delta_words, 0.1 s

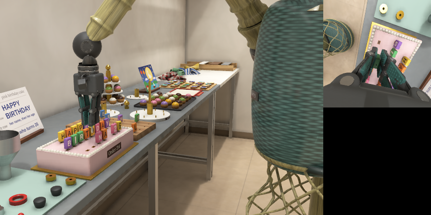R -228 282 1013, -1 100 0, -94 -1 35, 11. Base. Camera 447, 0 23 97, 100 0 0

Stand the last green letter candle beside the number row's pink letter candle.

R down 9 close 11 B500500500
